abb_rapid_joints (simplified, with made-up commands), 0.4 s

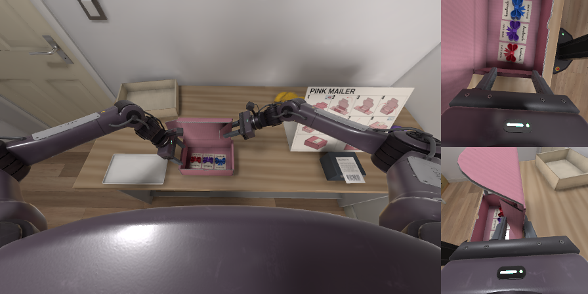R joints 60 43 -83 84 -38 29 40, 514 -25 1003, 0 87 -50, 100 0 -1, 32. L joints 61 56 -83 101 -63 -3 38, 436 178 936, 0 -35 -94, -100 1 0, 76. Torso joints 858. Base. Head 0 60. Camera 119 0 1553, 50 0 -87, 0 -100 0
T_ROB_R: MoveAbsJ [60.5,43.3,-82.7,83.9,-37.7,29.5,40.2], v10, fine, tool0;
T_ROB_R: g_MoveTo 31.9;
T_ROB_L: MoveAbsJ [61.2,56.3,-82.7,101.0,-62.8,-3.0,38.4], v10, fine, tool0;
T_ROB_L: g_MoveTo 76.1;
Set_torso [858.4];
Set_base [0.0,0.0,0.0];
Set_head [0.1,60.0];

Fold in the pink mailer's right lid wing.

T_ROB_R: MoveAbsJ [61.8,51.7,-80.9,89.0,-40.9,33.4,39.7], v200, fine, tool0;
T_ROB_R: g_MoveTo 56.9;
T_ROB_L: MoveAbsJ [60.2,55.8,-83.4,100.1,-61.5,-4.1,37.9], v20, fine, tool0;
T_ROB_L: g_MoveTo 75.9;
Set_torso [857.5];
